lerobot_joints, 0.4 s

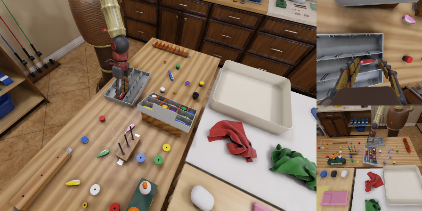R joints 1 53 30 63 -25 25 -23, 762 -64 36, 18 -19 -97, 67 -69 26, 65. Torso joints 420. Base. Camera 1355 -143 707, -52 29 -81, 43 90 5
{"j1.pos": 1.1, "j2.pos": 52.7, "j3.pos": 29.6, "j4.pos": 63.1, "j5.pos": -25.1, "j6.pos": 25.4, "j7.pos": -23.2, "grip.pos": 49, "t1.pos": 419.5, "forward.pos": 0.0, "left.pos": 0.0, "turn_left.pos": 0.0}

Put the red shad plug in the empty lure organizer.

{"j1.pos": 1.2, "j2.pos": 51.4, "j3.pos": 29.1, "j4.pos": 64.2, "j5.pos": -23.5, "j6.pos": 26.1, "j7.pos": -24.9, "grip.pos": 50, "t1.pos": 419.6, "forward.pos": 0.0, "left.pos": 0.0, "turn_left.pos": 0.0}
